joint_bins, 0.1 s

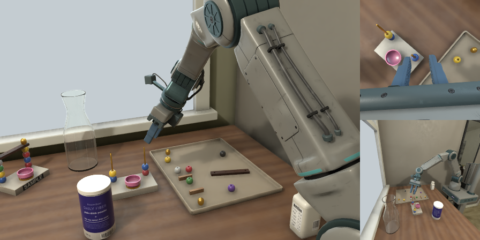R joints -20 37 -21 91 53 42 101, 691 131 145, 35 37 -86, 73 -69 0, 31. Torso joints 487. Base. Camera -185 346 541, 88 -30 -36, -33 -94 -2

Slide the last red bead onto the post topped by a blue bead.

139 132 133 128 132 131 111 71 128 128 128 128
